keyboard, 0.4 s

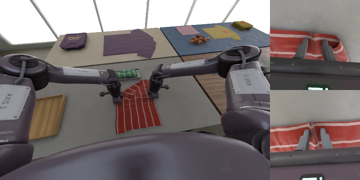R 135 645 357, 0 100 0, 13 0 -99, 26. L -130 645 321, 0 100 0, -13 0 99, 34. Base. Head -8 56. Camera 1459, 0 83 56, 100 0 0

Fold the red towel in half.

R> w3 x4 L> w3 x10
